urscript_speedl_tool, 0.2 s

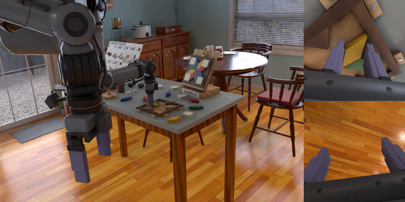R -144 327 549, 0 100 0, 28 0 96, 94. L -42 574 1575, 0 100 0, 2 0 100, 37. Base. Camera 607, -2 34 94, 100 7 0

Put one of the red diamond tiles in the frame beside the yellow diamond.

speedl(in_tool([0.000, 0.000, 0.000, 0.00, 0.00, 0.00]), a=5) # right
rq_move(0) # right
speedl(in_tool([-0.045, 0.013, -0.068, 0.00, 0.00, 0.06]), a=5) # left
rq_move(133) # left
set_base([0.000, 0.000, 0.00])
